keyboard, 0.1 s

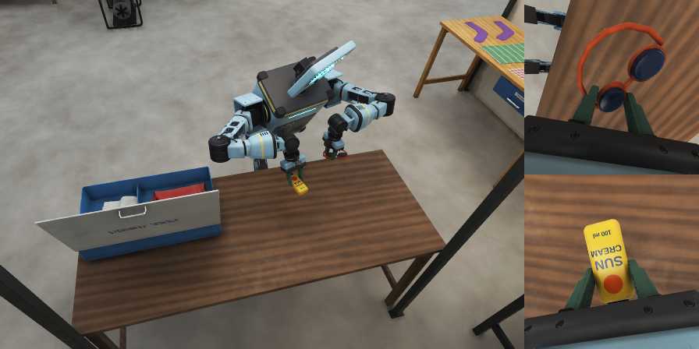R 192 1259 1063, 19 93 -33, -87 0 -50, 50. L 377 1258 1240, 0 100 0, 50 0 -87, 39. Base. Camera 1488, 2 75 66, 100 -3 0

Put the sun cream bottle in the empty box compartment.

R> x4 L> x4 B -3 -15 -0.2
